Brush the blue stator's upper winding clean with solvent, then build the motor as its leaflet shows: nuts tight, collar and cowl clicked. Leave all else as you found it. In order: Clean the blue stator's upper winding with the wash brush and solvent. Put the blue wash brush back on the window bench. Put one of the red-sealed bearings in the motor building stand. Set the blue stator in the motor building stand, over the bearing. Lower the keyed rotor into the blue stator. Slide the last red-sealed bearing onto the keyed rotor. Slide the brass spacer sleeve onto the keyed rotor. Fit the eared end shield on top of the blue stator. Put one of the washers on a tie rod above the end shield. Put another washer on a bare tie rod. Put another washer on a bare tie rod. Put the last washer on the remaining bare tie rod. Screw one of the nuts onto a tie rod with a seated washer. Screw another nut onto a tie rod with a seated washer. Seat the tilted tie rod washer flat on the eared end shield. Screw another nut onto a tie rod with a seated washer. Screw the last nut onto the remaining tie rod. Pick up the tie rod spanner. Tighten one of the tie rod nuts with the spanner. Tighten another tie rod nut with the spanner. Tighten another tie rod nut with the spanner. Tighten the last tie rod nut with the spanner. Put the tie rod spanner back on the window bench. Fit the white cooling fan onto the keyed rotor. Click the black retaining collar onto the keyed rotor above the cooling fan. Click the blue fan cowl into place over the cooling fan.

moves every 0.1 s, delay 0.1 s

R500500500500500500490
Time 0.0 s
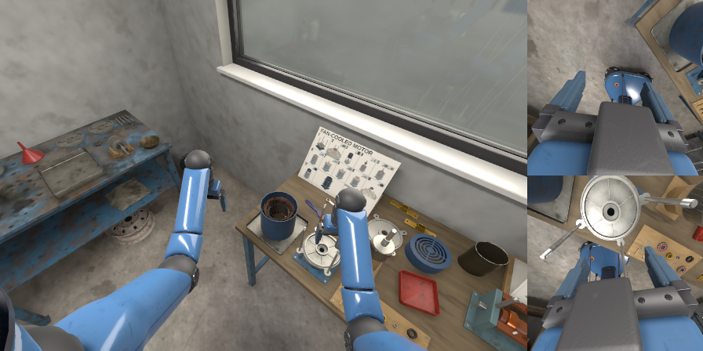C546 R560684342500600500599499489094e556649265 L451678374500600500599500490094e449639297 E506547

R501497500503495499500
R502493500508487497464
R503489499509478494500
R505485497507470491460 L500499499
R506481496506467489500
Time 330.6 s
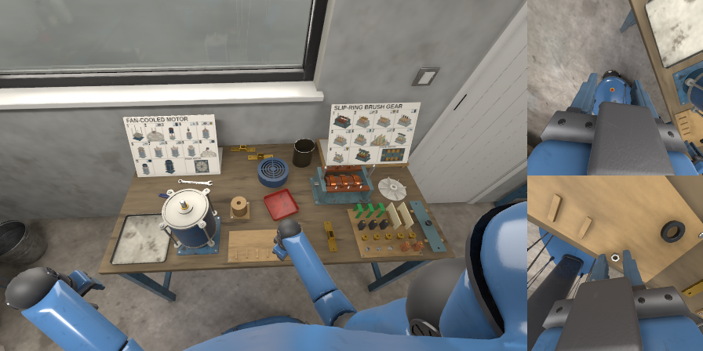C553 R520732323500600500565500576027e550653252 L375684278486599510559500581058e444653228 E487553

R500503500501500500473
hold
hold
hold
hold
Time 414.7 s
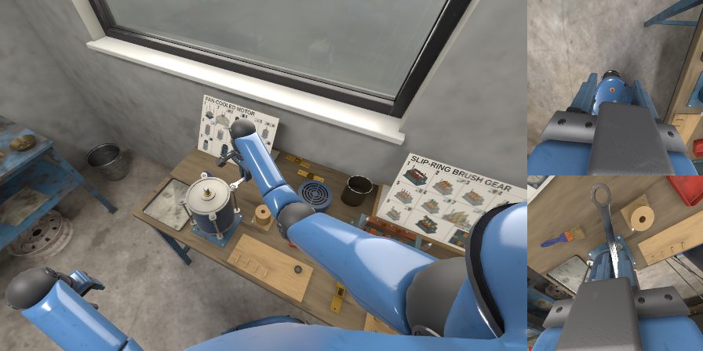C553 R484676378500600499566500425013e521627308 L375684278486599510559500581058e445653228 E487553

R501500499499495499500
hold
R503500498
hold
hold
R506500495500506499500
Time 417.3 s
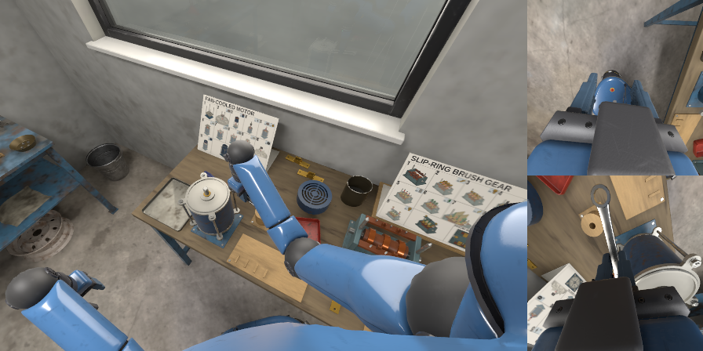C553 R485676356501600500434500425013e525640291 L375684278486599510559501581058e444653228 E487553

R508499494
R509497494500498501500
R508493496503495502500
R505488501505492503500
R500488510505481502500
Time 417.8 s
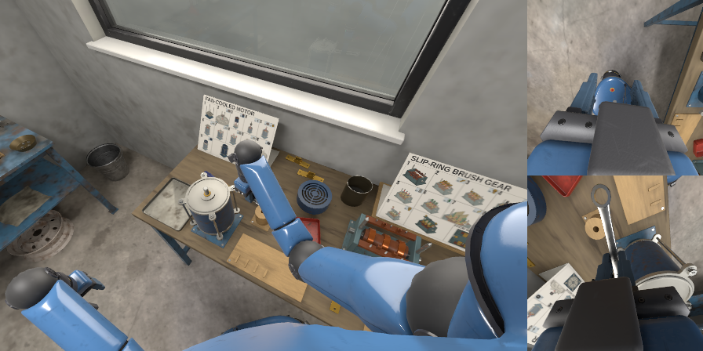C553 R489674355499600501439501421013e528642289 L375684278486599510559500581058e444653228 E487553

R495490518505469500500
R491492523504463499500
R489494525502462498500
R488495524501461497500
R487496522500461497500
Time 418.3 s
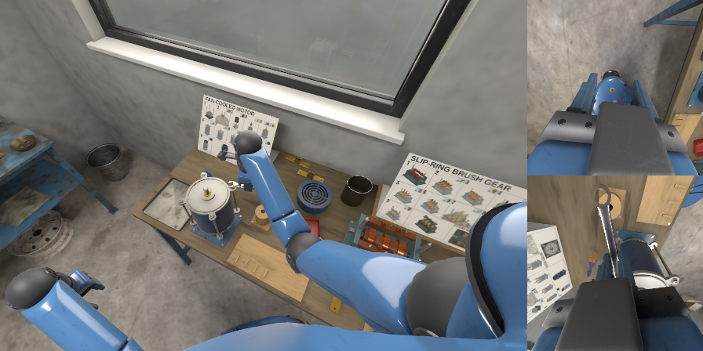C553 R487669364496600506490506401013e525638295 L375684278486599510559500581058e444653228 E487553

R486497521498461497500
R486498521498461497500
R486499520498461497500
R487501518498461498500
R487501517499461499500
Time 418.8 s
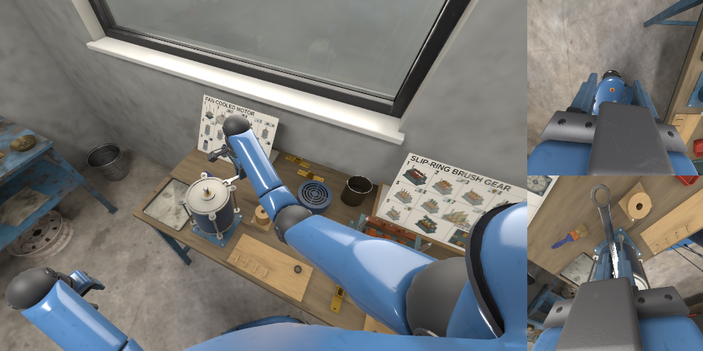C553 R479669376500600501561501421013e518626308 L375684278486599510559500581058e444653228 E487553

R488502516501462500500
R488503515501462501500
R489505513500463501500
R493508509500473500500
R497511505499485499500
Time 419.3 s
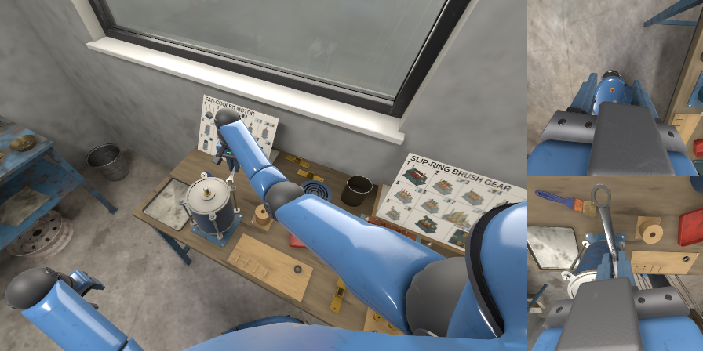C553 R472671385500600499598500482013e512614316 L375684278486599510559500581058e444653228 E487553

R499508502499494499500
R499502501500498500500
hold
hold
hold
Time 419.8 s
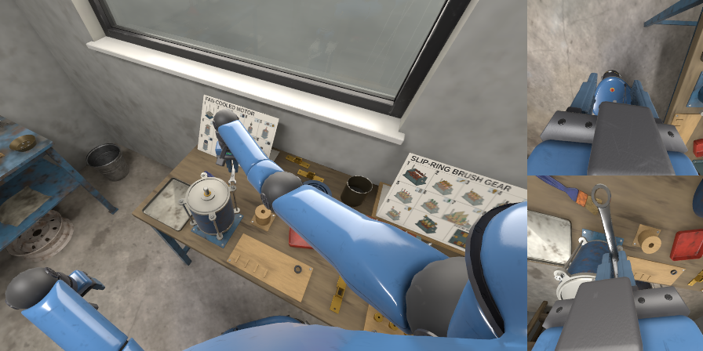C553 R471674387501600499600499496013e511610318 L375684278486599510559500581058e444653228 E487553

R500499501501501501500
R499499503
R499501502501501500500
R500503500
R500504498
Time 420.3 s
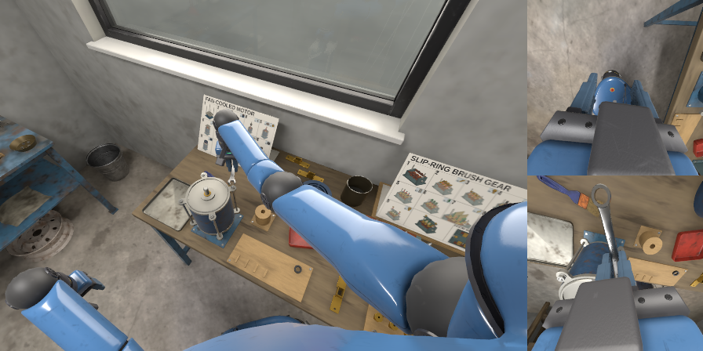C553 R471675387500600500600500495013e511610318 L375684278486599510559500581058e444653228 E487553

R500503497
R502501497500501500500
R504500496500504500500
R505499496500505500500
R504500495499505500500
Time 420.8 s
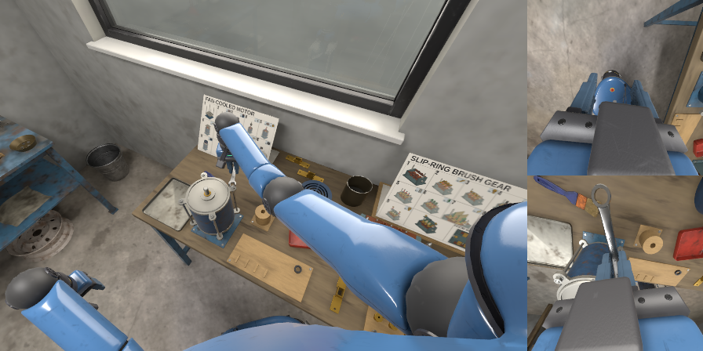C553 R472676386500600501600500491013e512612317 L375684278486599510559500581058e444653228 E487553

R504500496500506500500
R504499495500505500500
R503499494500503500500
R503500496500502500500
R502500498
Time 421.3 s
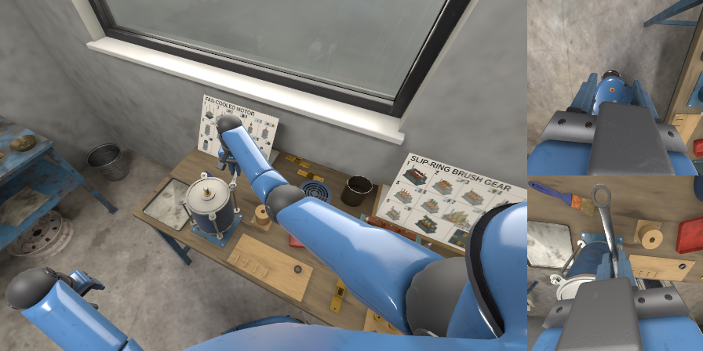C553 R474676384500600500599500483013e514617314 L375684278486599510559500581058e444653228 E487553

hold
hold
R508500498501507500500
R515500496501516500500
R519500494500522499500
R523501491499529498500
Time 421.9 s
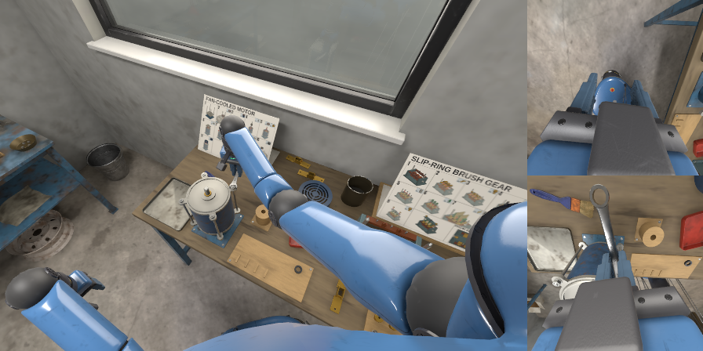C553 R476676383498600501596502474014e517620312 L375684278486599510559500581058e445653228 E487553

R522501489499529498500
R520501488499524498500
R515501490498515498500
R512501492
hold
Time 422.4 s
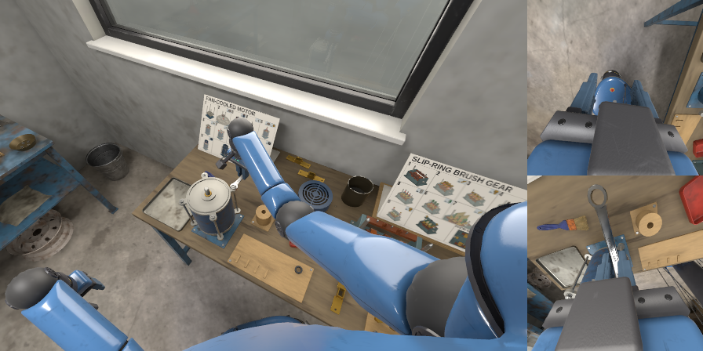C553 R482676380498600502581503441014e521626308 L375684278486599509559500581058e445653227 E487553

hold
hold
R506501497498497497500
R501501501498490497500
R501500504499492498500
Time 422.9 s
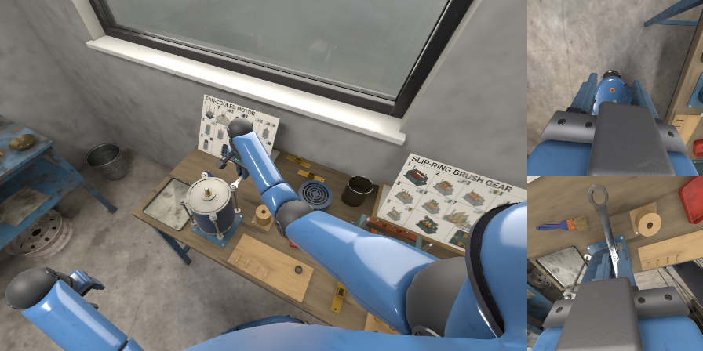C553 R482676380499600501582502443013e520625309 L376684278486599510559500581058e445653228 E487553

R504500507
R506498510
R506496511
R506493510500498500500
R503491507501497500500
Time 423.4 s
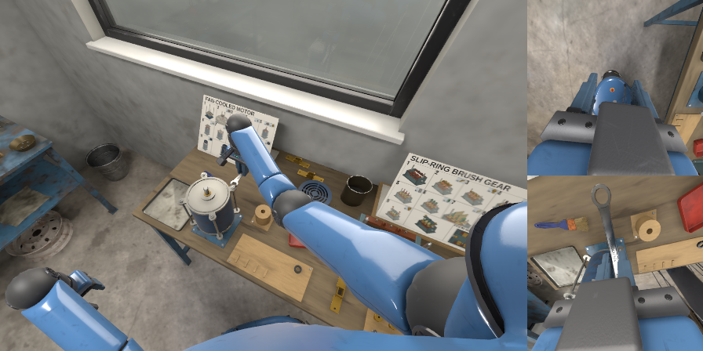C553 R481675385500600500586500448013e518620313 L375684278486599510559500581058e445653228 E487553

R497491501500494500500
R492493498500491500500
R493500498500493500500
R497506499500496500500
R500505500
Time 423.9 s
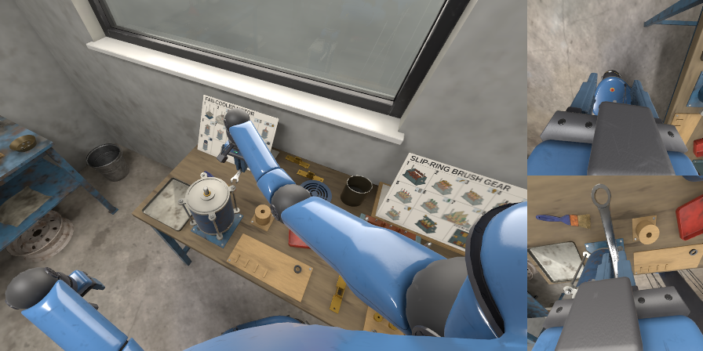C553 R480672386500600500591500458013e517618315 L375684278486599510559500581058e444653228 E487553

hold
hold
hold
R499499500
R497500501
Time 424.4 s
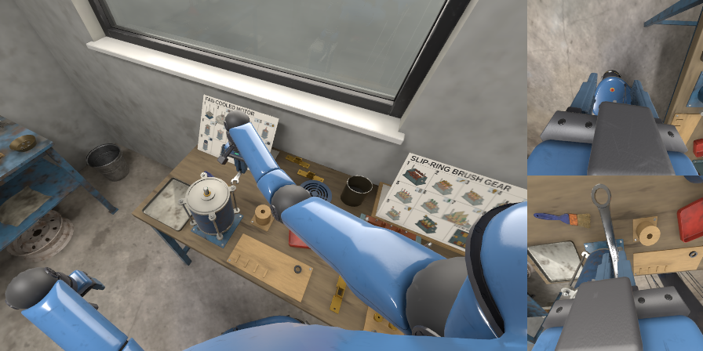C553 R480674386500600500591500459013e516618315 L375684278486599510559500581058e444653228 E487553

R496500502
R498502501
R500504499
R500504498
R500503497
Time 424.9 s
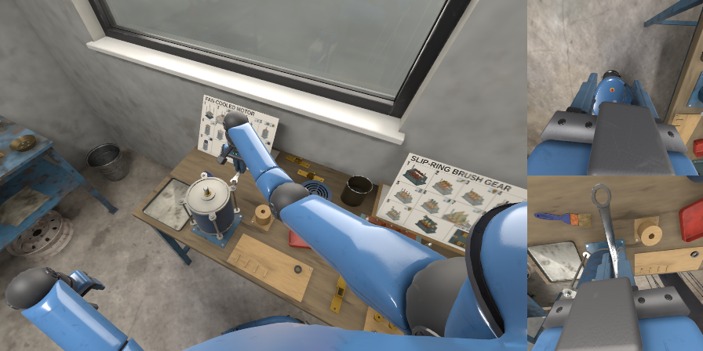C553 R479675387500600500591500459013e516617315 L375684278486599510559500581058e444653228 E487553

R501502496500501500500
R502501495500503500500
R502500495500505500500
R503499495500505499500
R503500493499505500500
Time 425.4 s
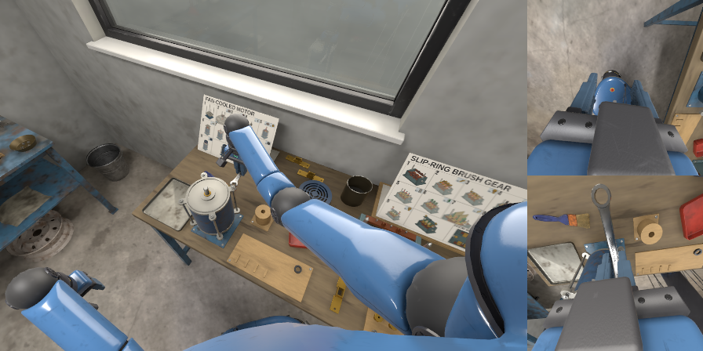C553 R479676385500600501589501455013e517619314 L375684278486599510559500581058e444653228 E487553

R502500492499505500500
R501500490499503500500
R500500489499502500500
R499500489
R499498498500498500500
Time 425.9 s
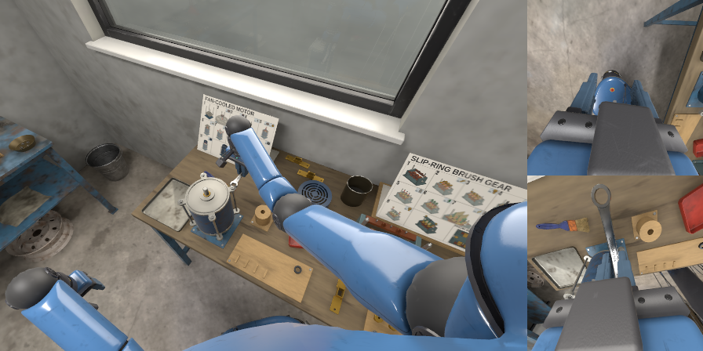C553 R481676383500600502585501447013e518623310 L375684278486599509559501581058e444653227 E487553

hold
hold
hold
hold
hold
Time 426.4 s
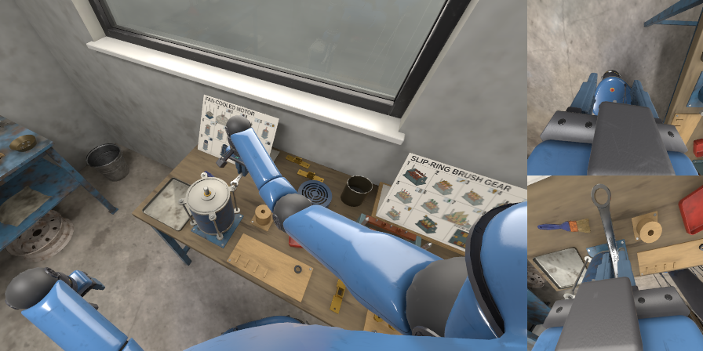C553 R481676384500600503585502448013e518622311 L375684278486599510559500581058e444653228 E487553

R496500497497494500500
R494500497496491500500
R500500493497503500500
R509499488498517500500
R510499487498520500500
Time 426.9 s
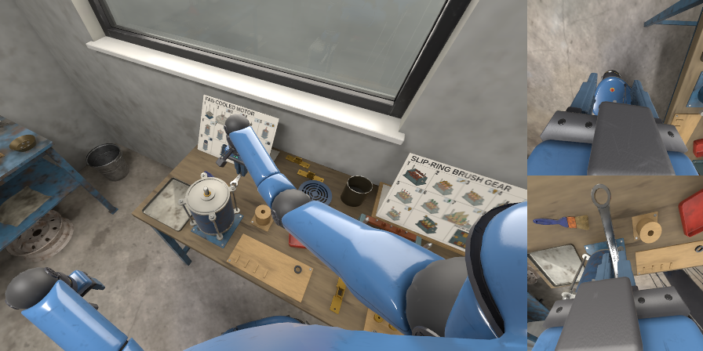C553 R480676384500600500586500450013e518621312 L375684278486599510559501581058e444653228 E487553

R507499488498515500500
R503499490498507500500
hold
hold
hold
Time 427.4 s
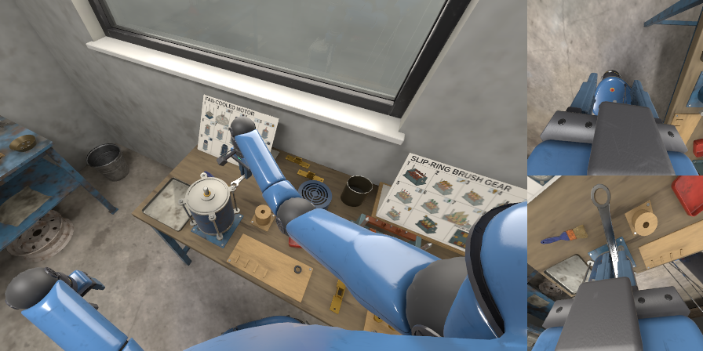C553 R484676381499600500572501431013e520625310 L375684278486599510559501581058e444653228 E487553

hold
R501499492499505499500
R504499490499511499500
R505499488499513500500
R504499489499511500500
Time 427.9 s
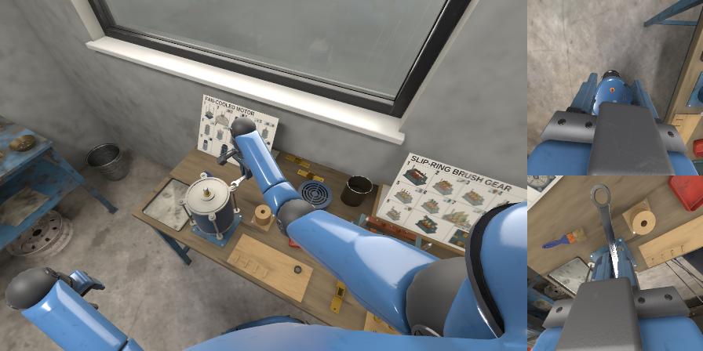C553 R485676380500600500566500425013e521626308 L375684278486599510559501581058e444653228 E487553

R502499492498506500500
hold
R498499495499499500500
hold
hold
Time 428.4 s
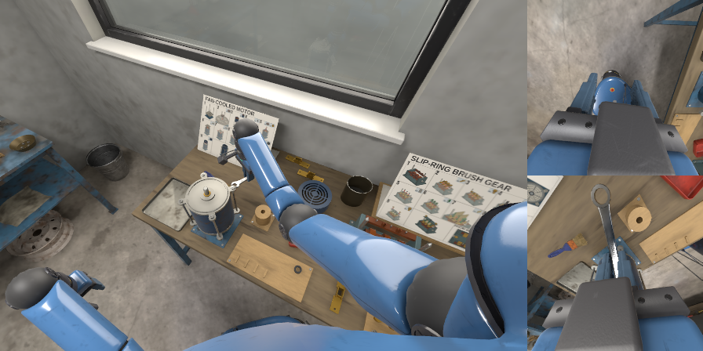C553 R487676378500600500556500417013e522628307 L375684278486599510559501581058e444653228 E487553

R495500496499494500500
R493500496499490500500
R493500493498493501500
R495500490498499501500
R497499488498504500500
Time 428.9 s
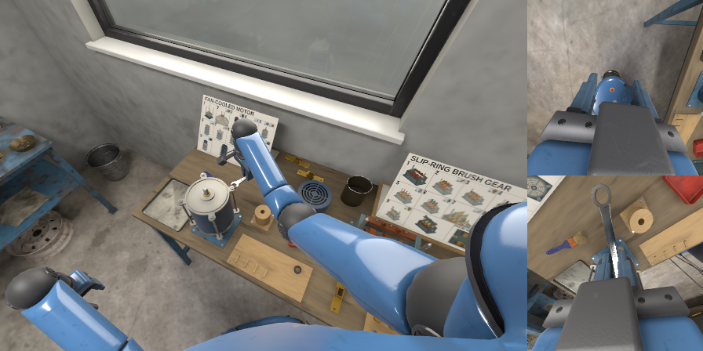C553 R485676379500600500561500421013e521627307 L375684278486599510559501581058e444653227 E487553

R497499487498506500500
R497499487499506501500
R496500488498504501500
R494500491498498500500
R492500493498494500500
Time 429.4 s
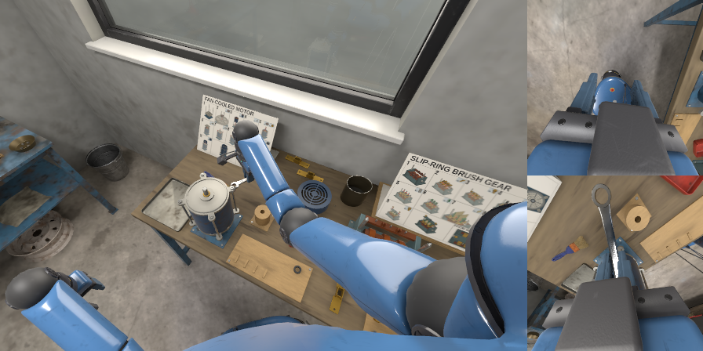C553 R487676377500600501550501414013e521629305 L375683278486599510559501581058e443653227 E487553

R492500493498494501500
hold
hold
R492499495498492501500
R491499497498488501500
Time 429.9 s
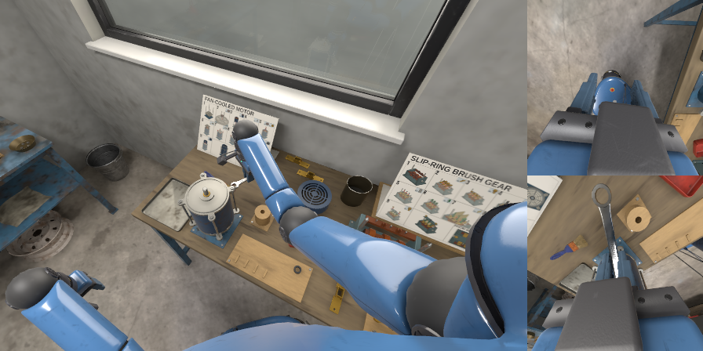C553 R486676377500600501553500415013e521629305 L375683278486599509559501581058e443653227 E487553

R492499494498493501500
R494500490498499501500
R495500488498503501500
R496499486498506501500
R496499487498506500500
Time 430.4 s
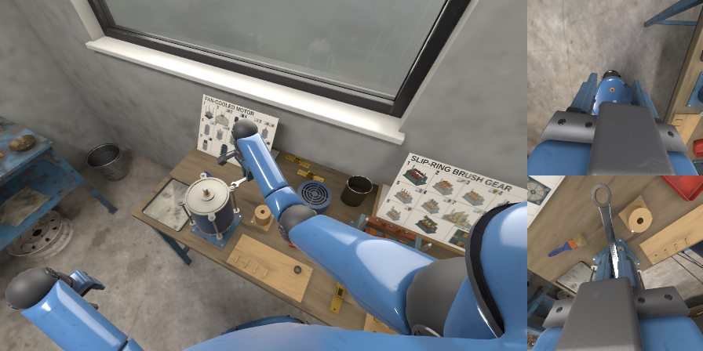C553 R486676378500600500557500418013e521628306 L375683277486599509559501581058e444653227 E487553

R495499488498504500500
R493499491498499501500
R492500493498494501500
hold
hold
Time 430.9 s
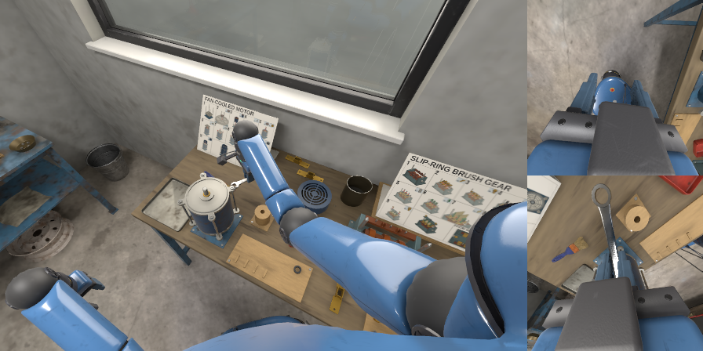C553 R487676377501600501551500414013e521629305 L375683278486599510559501581058e443653227 E487553

R493499492498497501500
hold
hold
R497500497498496501500
R499500502498494501500
R497499507499488501500
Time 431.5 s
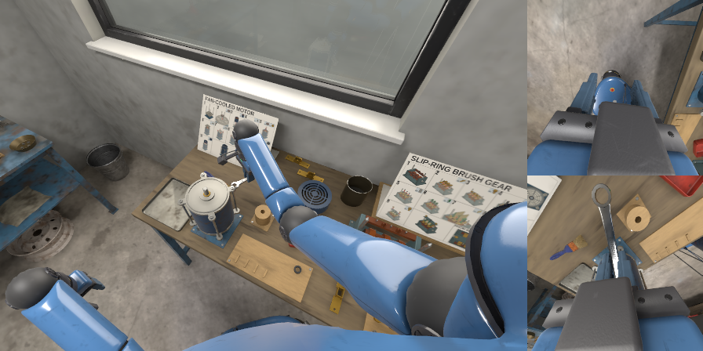C553 R487676378500600500554500416013e522629306 L375683278486599510559501581058e444653228 E487553

R492499511500480500500
R489499511500477500500
R488500510500477501500
R488499508500479501500
R489498505500483500500
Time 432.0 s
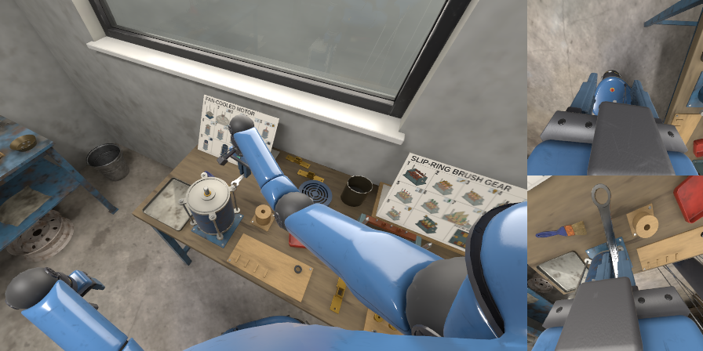C553 R482676383500600498581499441013e519622312 L375684278486599510559500581058e444653228 E487553

R493499502501490500500
R498499500
hold
hold
hold
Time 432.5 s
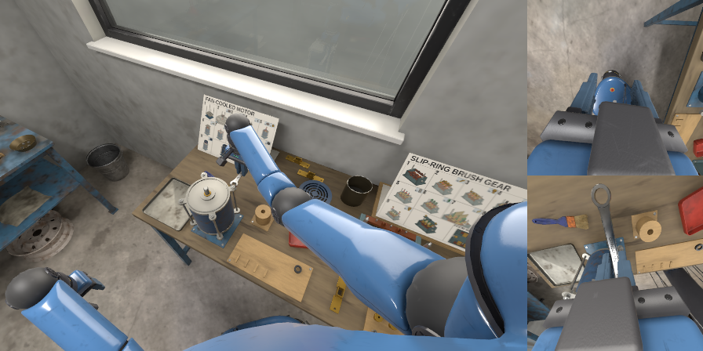C553 R480676385500600499588500452013e517619314 L375684278486599510559500581058e444653228 E487553

hold
hold
R501500500
hold
hold
hold
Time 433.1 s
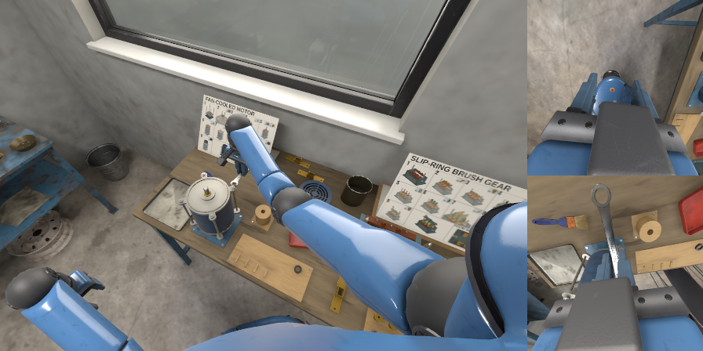C553 R480676385500600499587500451013e517619314 L375684278486599510559500581058e444653228 E487553

hold
R501499499500501500500
R502499497500502499500
R501499496
R500500495500500500500
R500499495500500500500
R501499495500501500500
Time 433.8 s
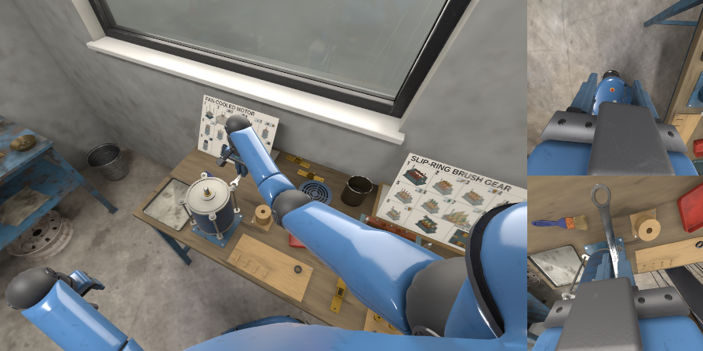C553 R480676383500600499586500449013e518621313 L375684278486599510559500581058e445653228 E487553

R501499495500502500500
R501500495
hold
hold
hold
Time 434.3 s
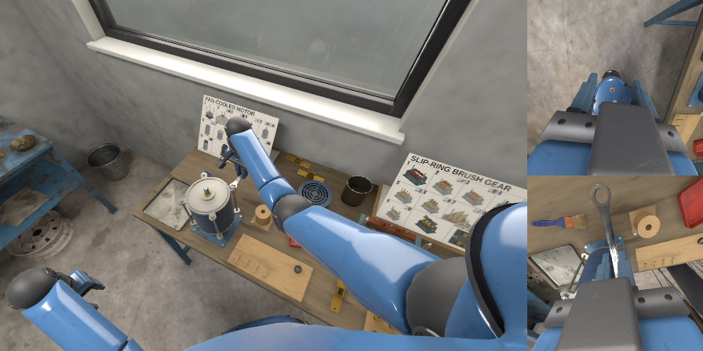C553 R480676381500600499585500447013e518623311 L375684278486599510559500581058e444653228 E487553

R506499496500505499500
R511499492501511499500
R514500489500516499500
R517500485499521498500
R517500484498522498500
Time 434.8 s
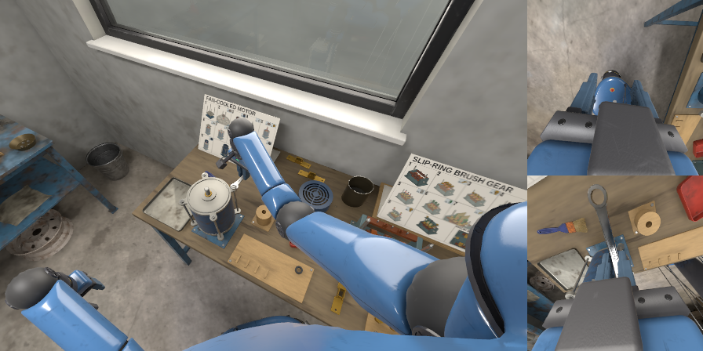C553 R483676379499600502576502436014e521626307 L376684277486599509559501581058e446653227 E487553

R515500485498518498500
R512500487498512498500
hold
hold
R504500495497496497500
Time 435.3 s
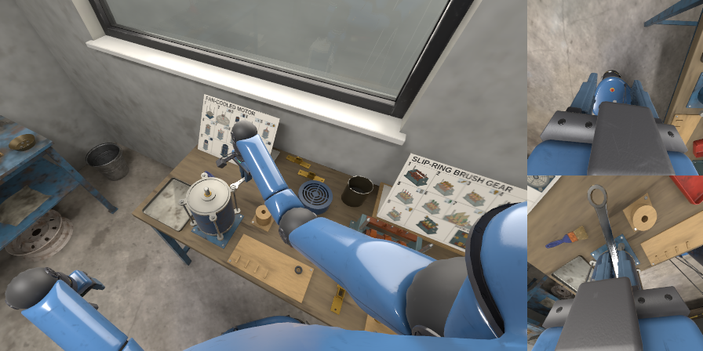C553 R485676377498600503565503424014e523629304 L376684277486599509559501581058e445653227 E487553

R500500501497489497500
R501500504498491498500
R504499506
R507498509500498500500
R508496510500497500500
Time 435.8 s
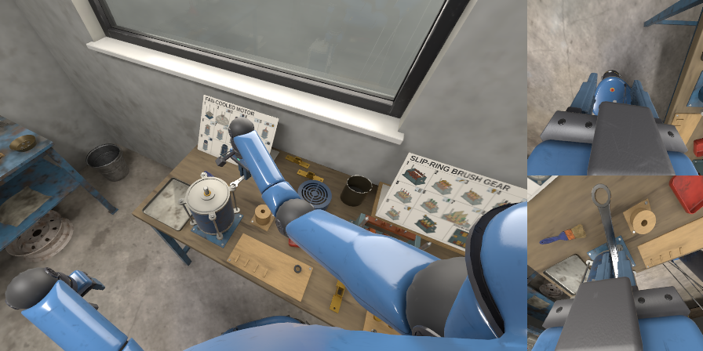C552 R484676381500600500571500430013e520625310 L375684278486599510559500581058e445653229 E487553

R508491509500493500500
R506486507501487500500
R503487502502477500500
R500491498502468500500
R499495495501463500500
